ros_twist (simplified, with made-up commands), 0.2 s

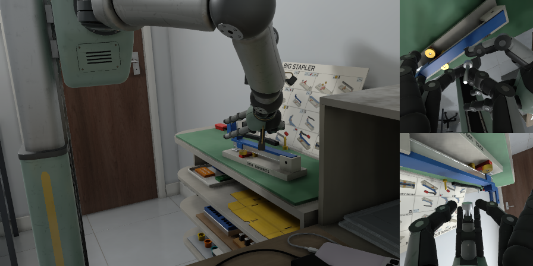R 479 -86 908, 28 78 -55, -93 36 5, 30, tips 0 -25 145, 23 101 131, 0 23 147, -23 101 130. L 485 -71 936, -14 -15 -98, -35 -92 19, 2, tips 0 12 144, 23 -78 145, 0 -8 146, -23 -79 145. Base. Camera 30 -1125 1203, 24 94 -25, 96 -26 -6

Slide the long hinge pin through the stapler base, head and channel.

right_twist: {linear: {x: -0.005, y: 0.006, z: 0.004}, angular: {x: 0.00, y: 0.00, z: 0.00}}
right_gripper: {position: 0.027}
right_thumb: {thumb_x: 0.000, thumb_y: 0.008, thumb_z: -0.003}
right_index: {index_x: 0.000, index_y: 0.000, index_z: 0.000}
right_middle: {middle_x: 0.000, middle_y: -0.010, middle_z: -0.001}
right_ring: {ring_x: 0.000, ring_y: 0.000, ring_z: 0.000}
left_twist: {linear: {x: 0.000, y: 0.000, z: 0.000}, angular: {x: 0.00, y: 0.00, z: 0.00}}
left_gripper: {position: 0.000}
left_thumb: {thumb_x: 0.000, thumb_y: 0.000, thumb_z: 0.000}
left_index: {index_x: 0.000, index_y: 0.000, index_z: 0.000}
left_middle: {middle_x: 0.000, middle_y: 0.000, middle_z: 0.000}
left_ring: {ring_x: 0.000, ring_y: 0.000, ring_z: 0.000}
cmd_vel: {linear: {x: 0.000, y: 0.000}, angular: {z: 0.00}}
